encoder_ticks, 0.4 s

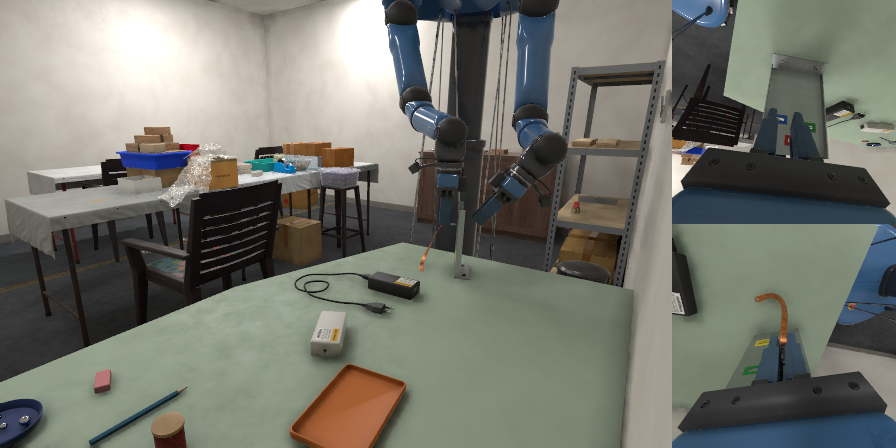R joints -31 31 51 0 -81 -68, 531 56 129, 0 0 -100, -99 -17 0, 11. L joints 8 11 74 39 -84 -94, 520 139 141, 13 -62 -78, 99 16 3, 21. Torso joints 845. Base. Camera 1545 219 383, -87 -41 -26, -43 90 0
1694,2397,2627,2046,1123,1270,11,2144,2169,2894,2495,1091,983,21,845,0,0,2048

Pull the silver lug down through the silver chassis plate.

1688,2401,2621,2047,1126,1275,0,2131,2176,2880,2484,1090,1003,21,845,0,0,2048
